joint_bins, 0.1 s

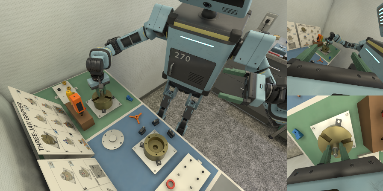R joints 48 52 -33 99 62 -105 140, 445 -384 106, 0 0 -100, 93 -37 0, 26. L joints 32 48 6 130 -58 64 -16, 340 187 418, 16 -99 -7, -96 -17 23, 110. Torso joints 509. Base. Camera 854 134 771, -60 -33 -73, -53 84 5

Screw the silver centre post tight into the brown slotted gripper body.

134 132 120 128 133 132 88 74 129 128 128 128 128 128 129 255 127 128 128 128
